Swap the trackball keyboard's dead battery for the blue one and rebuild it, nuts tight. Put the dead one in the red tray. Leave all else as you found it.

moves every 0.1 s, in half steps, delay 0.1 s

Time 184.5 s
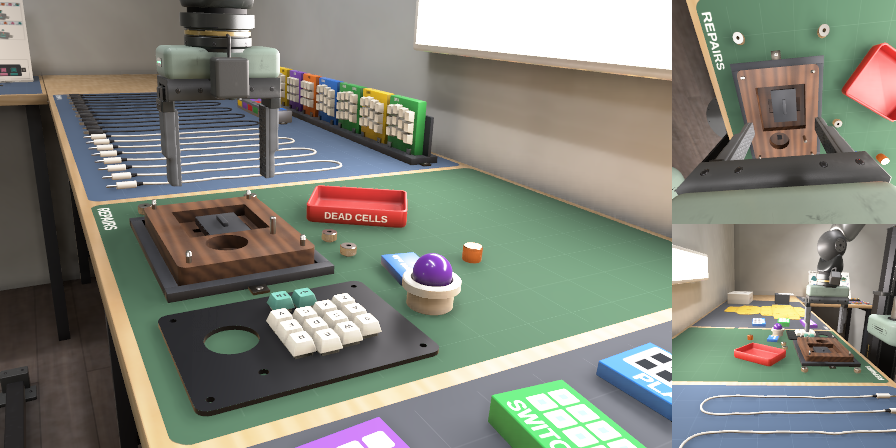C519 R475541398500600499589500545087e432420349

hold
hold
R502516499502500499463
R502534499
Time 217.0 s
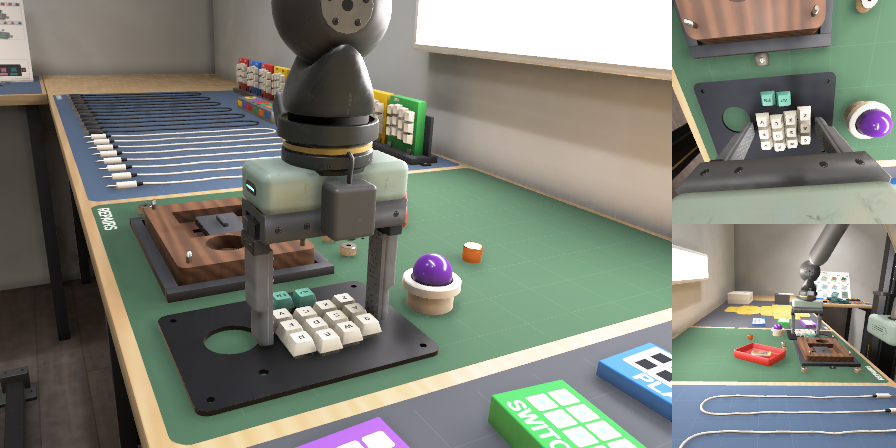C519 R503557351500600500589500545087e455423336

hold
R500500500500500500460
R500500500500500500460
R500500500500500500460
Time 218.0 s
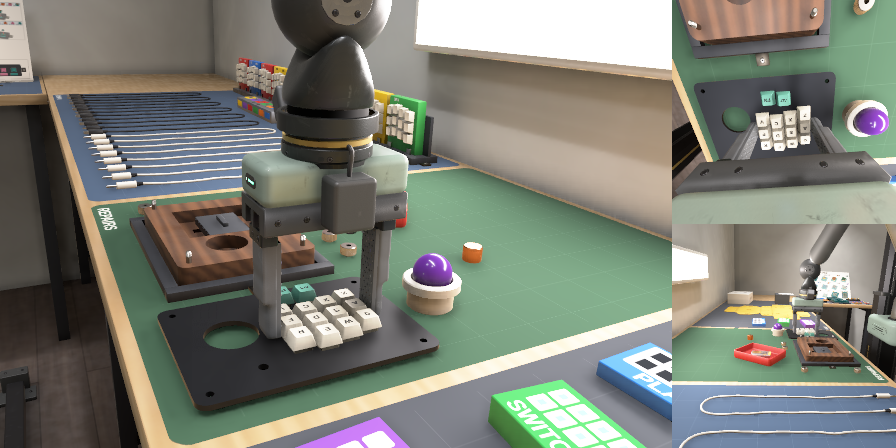C519 R502554351500600500589500545075e452421335

R496452509500472500500
R489458522500444500500
R475474550500434500500
R463488578500432500500e489498509
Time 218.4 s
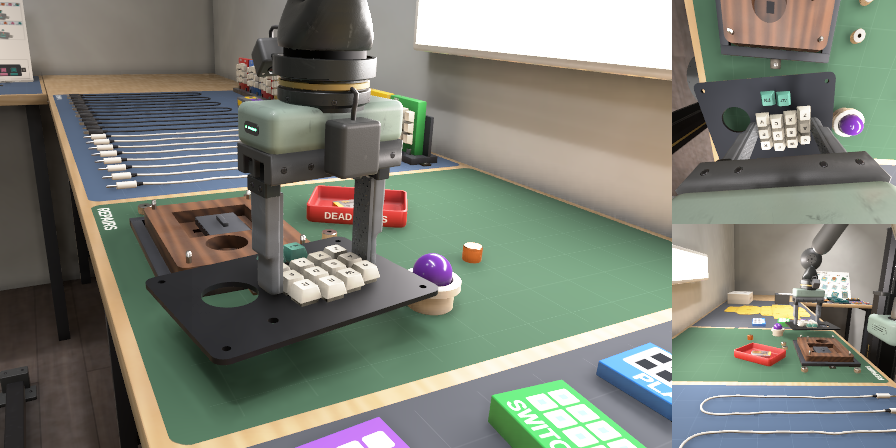C519 R501545355500600501573499568075e446417332

R455494592498432501500e492504518
R455498596500434500500e493506524
R453500600500434500500e494510531
R452498598500432500500e497512531
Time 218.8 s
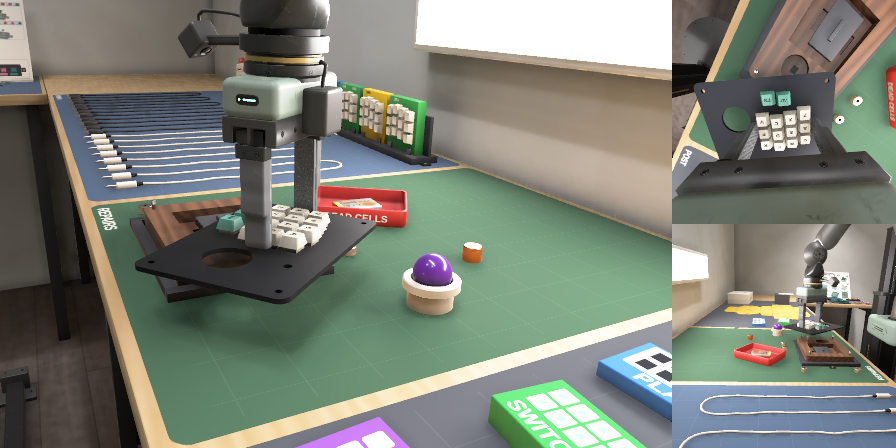C519 R491544376500600500528500596075e445419337

R452498598500432500500
R455498592500434500500
R464500575501434502500
R475500550501438502500
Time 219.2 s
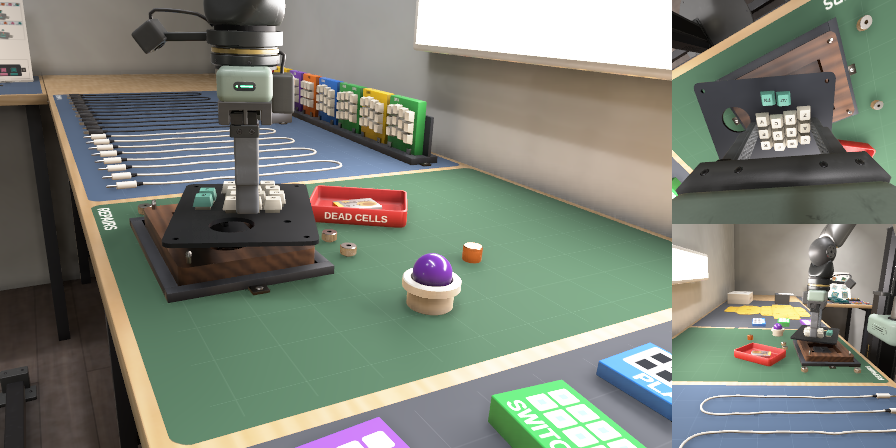C519 R480544397500600499476501597075e445422344

R489498525502462499500
R495498507
R498498501500500500500
hold
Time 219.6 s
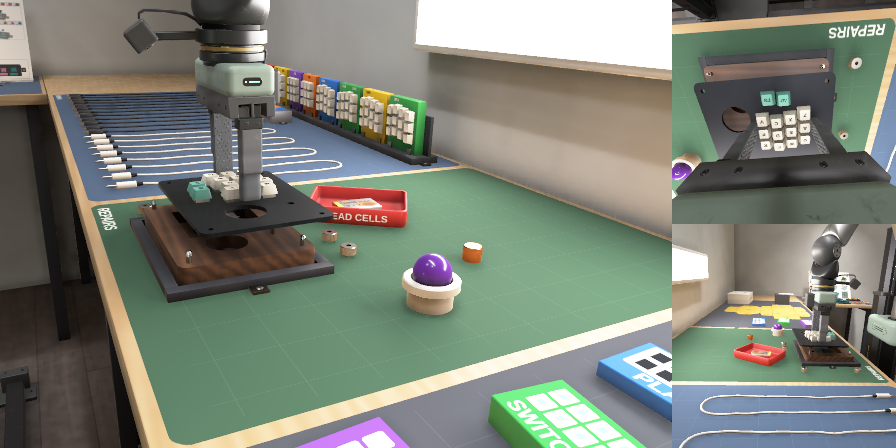C519 R478544402500600500453500589075e445423345

R499500498
R489500492500502500500
R480500488
R481500490500502500500
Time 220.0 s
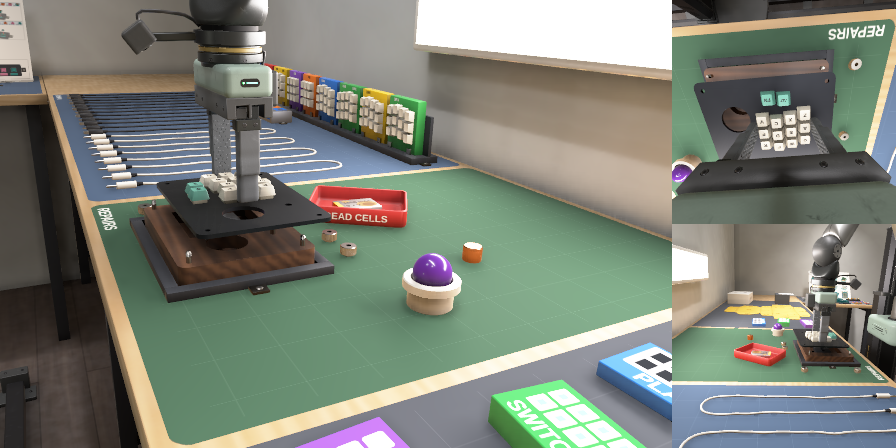C519 R476545401500600500454500589075e444422345

R488502495
R494506497
R499510498
R500512500
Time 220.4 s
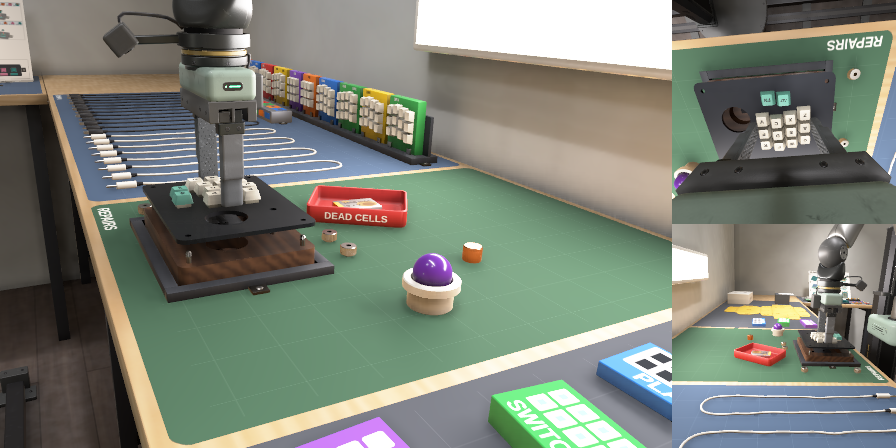C519 R474546400500600500455500589075e444422345

R500512500
R500510500
R500510500
R500510500
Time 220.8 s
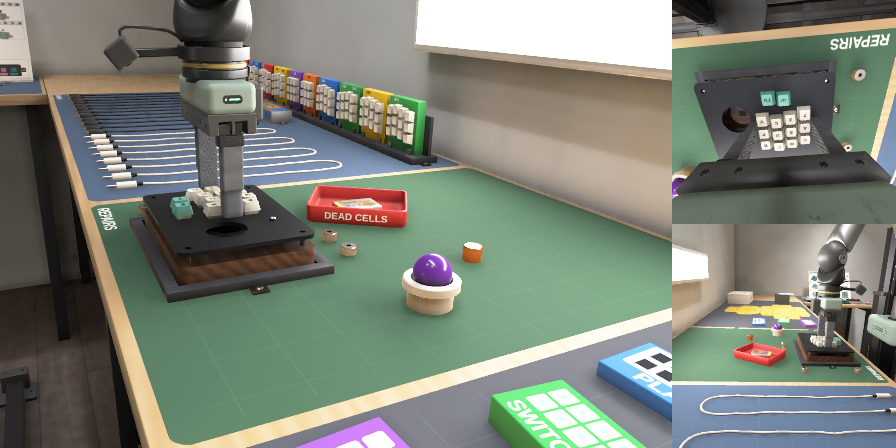C519 R474549400500600500455500589075e445423346

R500508500
R500508500
R500506500
hold
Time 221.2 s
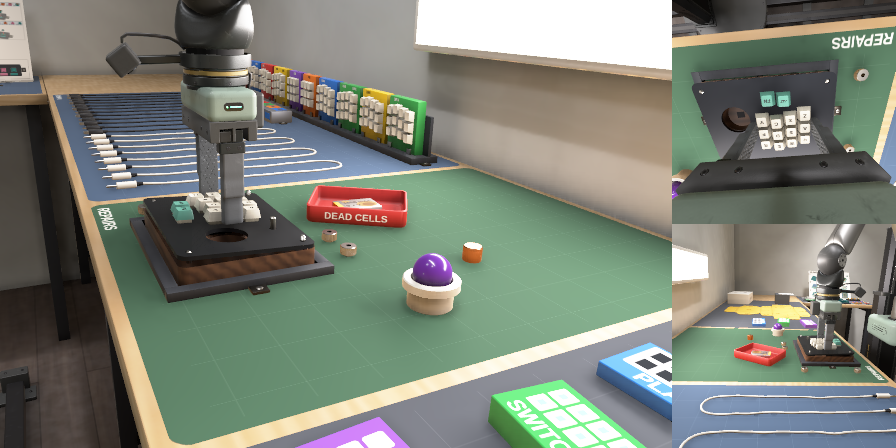C519 R474550400500600500455500589075e445423347

hold
R499498498
R499490498
hold
R500496500
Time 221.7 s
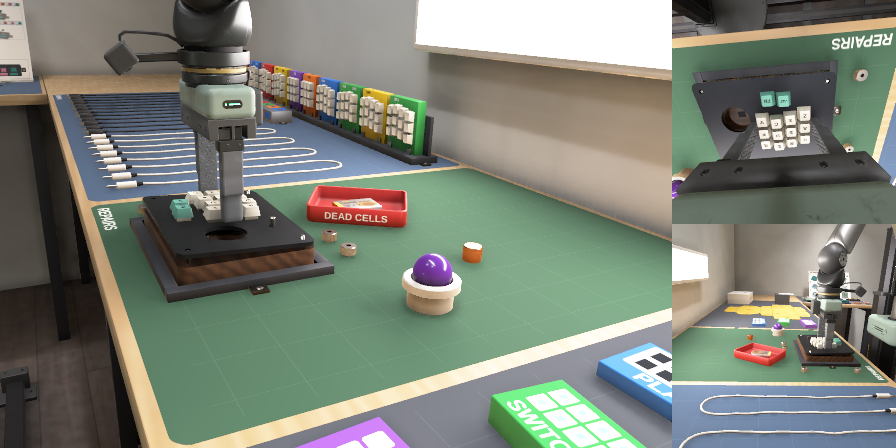C519 R474549400500600500455500589075e445423346

R500502500
R500504500
R500508500
R500508500
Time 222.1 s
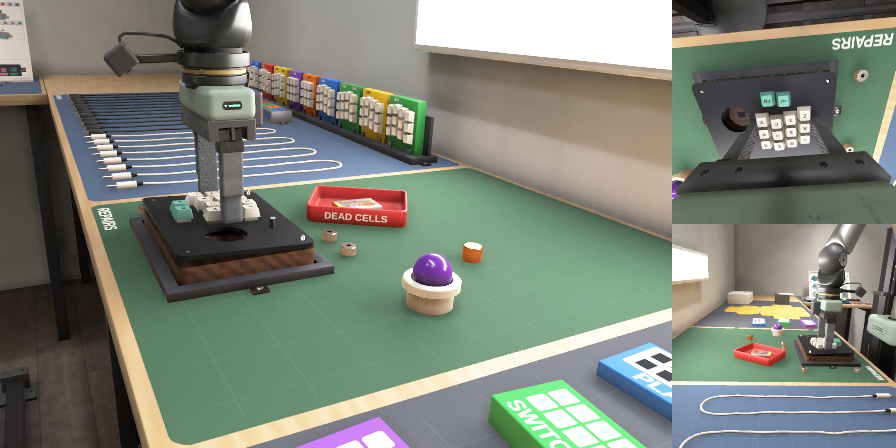C519 R474550400500600500455500589075e445423347

R500504500
hold
R500502500
hold
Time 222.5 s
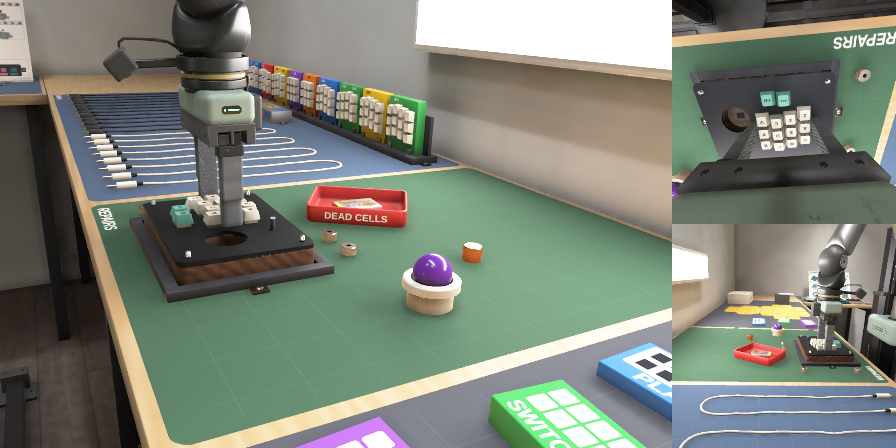C519 R474551400501600500455500589075e445423347

R500502500498500501512
R500502500
hold
hold
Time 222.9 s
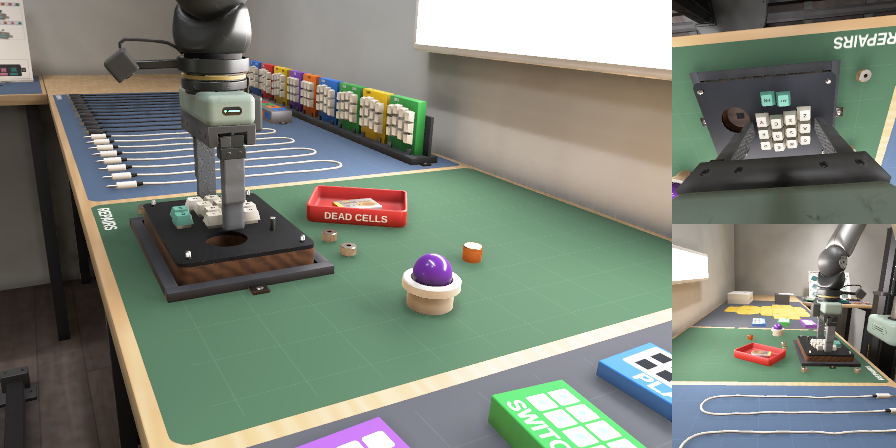C519 R474551400500600500455500589087e445424348

R500498500
R500484500
R503470498500504500500
R515468489500528500500e495486478
R532476480500556500500
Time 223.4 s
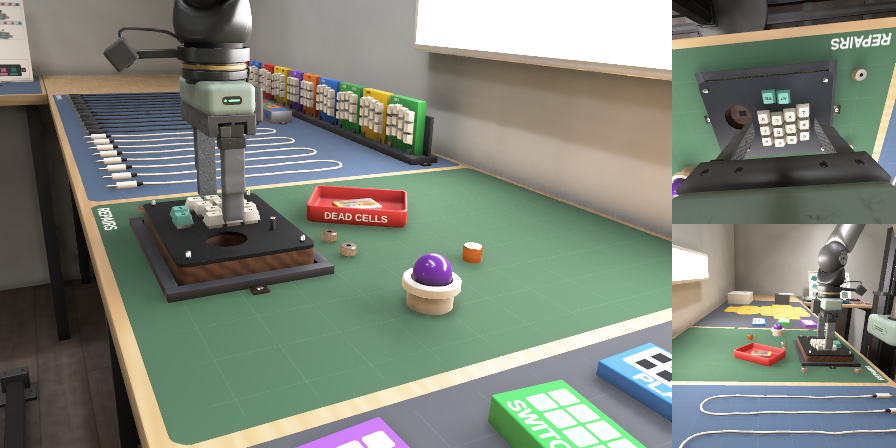C519 R474547399500600500459500591087e444422345

R560484460500566500500
R582492445500566500500
R593496437500568500500
R595496436500568500500
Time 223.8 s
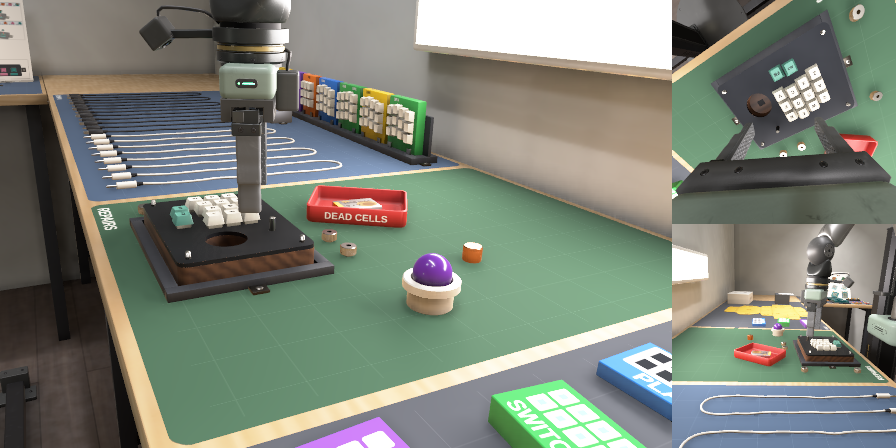C519 R489544389500600500508500600087e447421341

R596496438500566500500
R597496437500566500500
R595496436500568500500e537516488
R592496439499568498500e538518490
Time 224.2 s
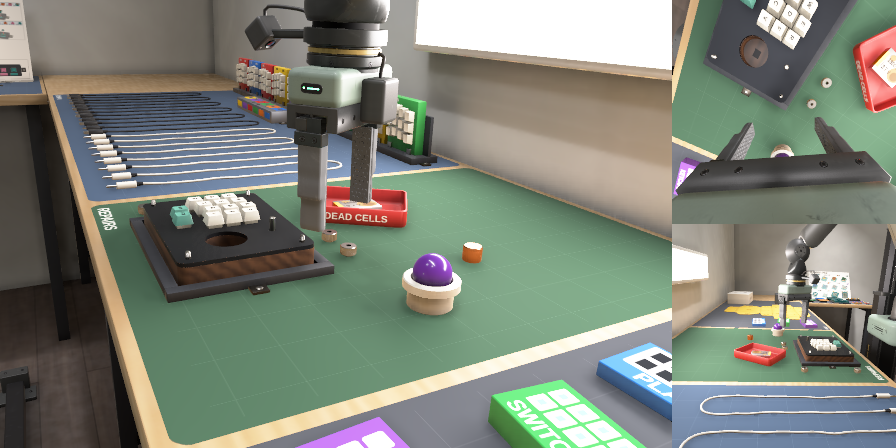C519 R511543375499600500557500582087e454424339

R573498450499566498500
R552498466500560500500
R527498483500538500500
hold
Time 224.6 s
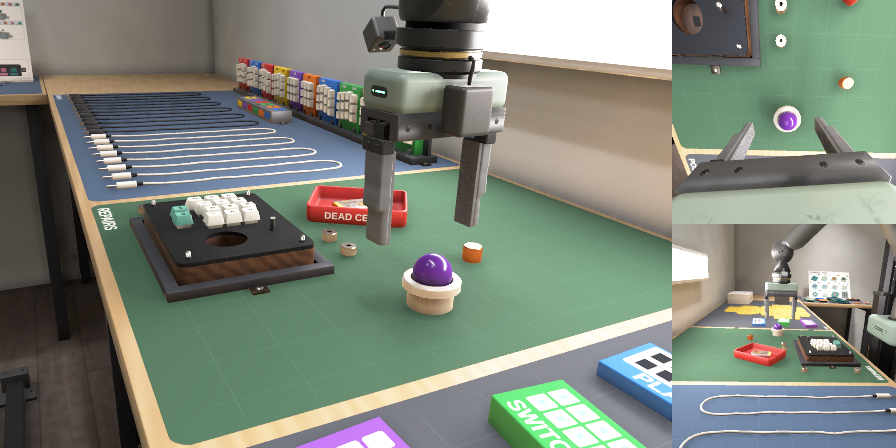C519 R525542365499600500589501546087e459428340

R500500500
hold
R500502500500500500472
R499514498
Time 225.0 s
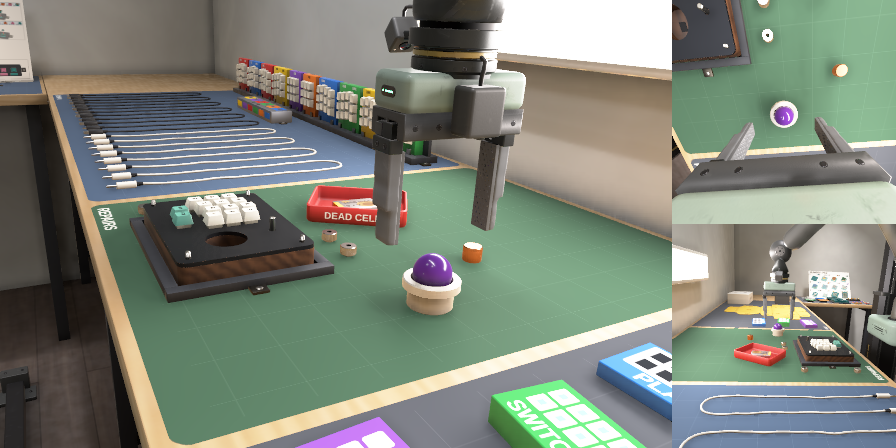C519 R526542365500600500590500544084e459428340

R499528498
R500536500
R500536500
R500530500
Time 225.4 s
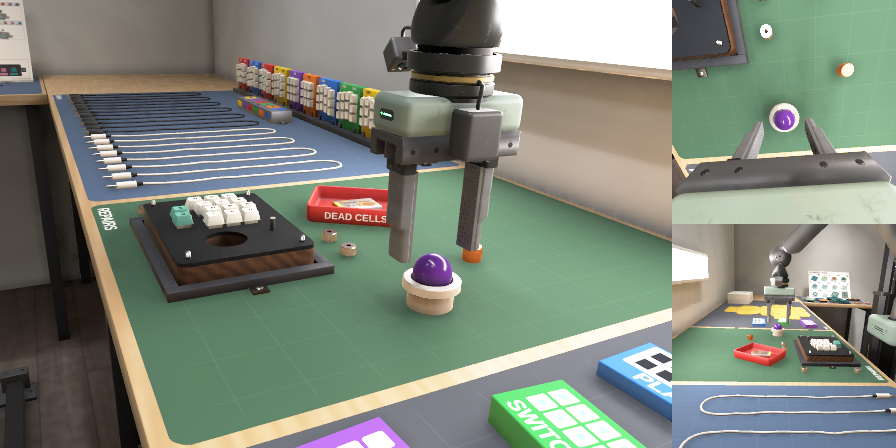C519 R526548365500600500590501544059e462431341

R498524501
R500516500
R500510500
R500504500
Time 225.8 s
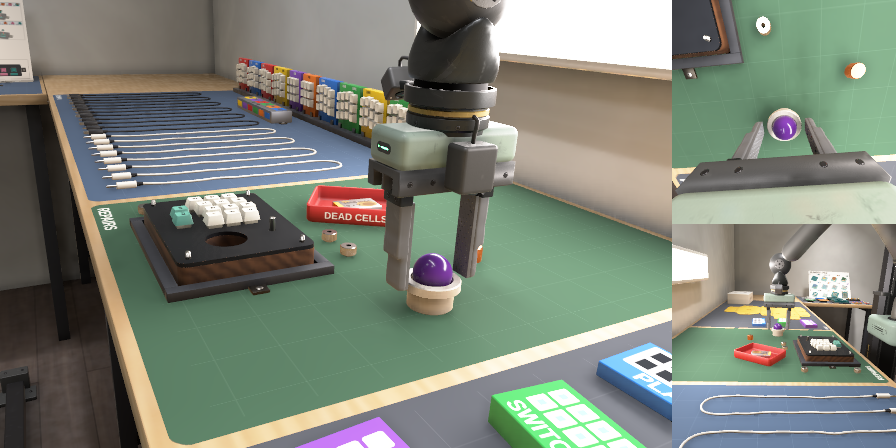C519 R526553365500600500590500544059e464432343

hold
hold
R500500500500500500460
R500500500500500500460
R500500500500500500460
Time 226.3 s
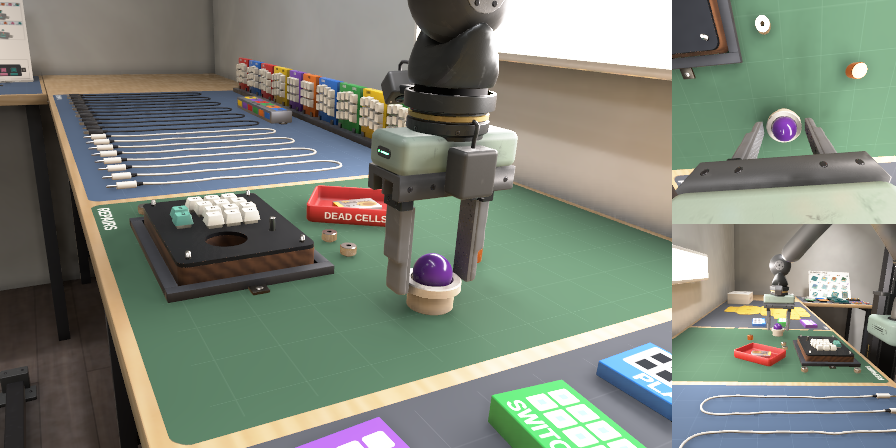C519 R526553365500600500590500544049e464433343

R500500500500500500490
R500494500500500500490
R500480500500500500490
R498464501
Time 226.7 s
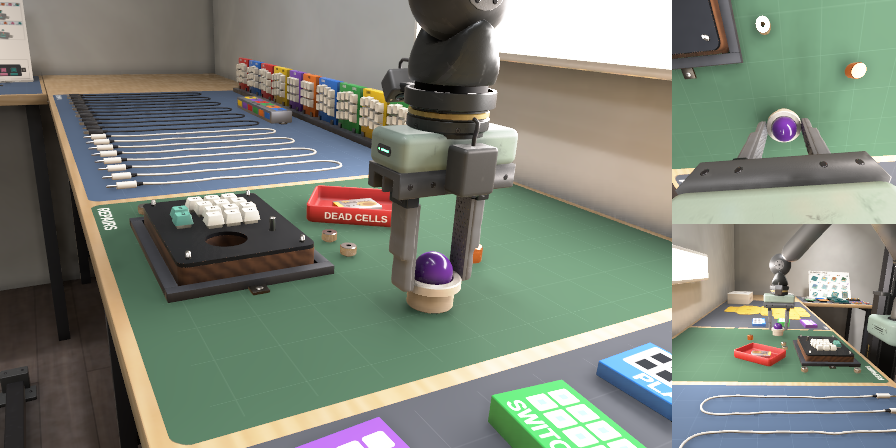C519 R526551365500600500590500544049e463432342

R494452501
R479452507
R455464518
R430480527
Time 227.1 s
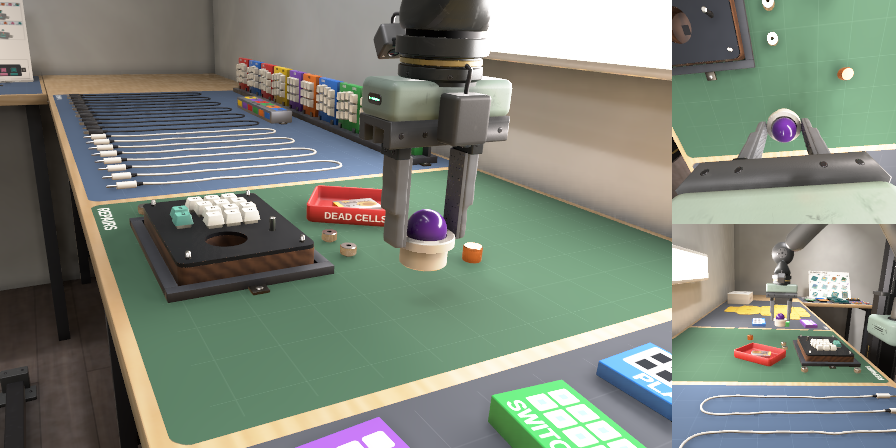C519 R520542367500600500590500544049e456426340

R409492535
R398498539
R393500539500498500500e446474498
R395500538e450476496
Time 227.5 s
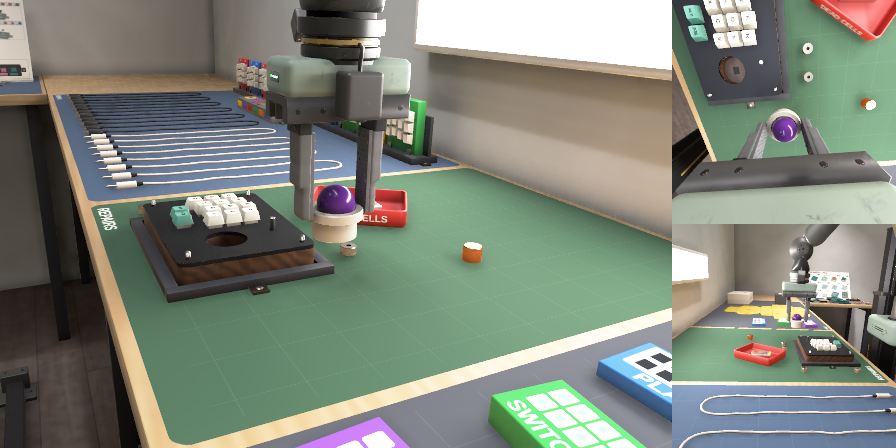C519 R498541375500600500589500545049e443419341

R398500539e450480500
R416504533e461488504
R443512520
R467514511
